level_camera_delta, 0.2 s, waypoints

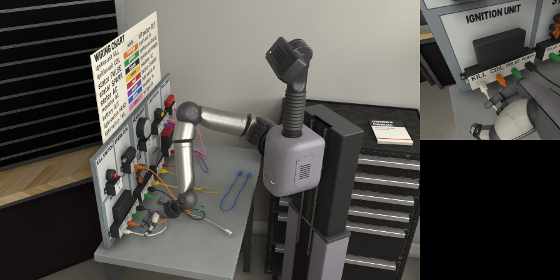R -239 1033 1187, -57 64 -52, -51 23 83, 17, tips 13 19 104, 13 60 106, 6 37 61, -8 34 55. Base. Camera 1122, 0 49 87, 100 1 0

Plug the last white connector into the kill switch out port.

R548511496501452507501t500500500i500500500m500500501r500500500 B500500500
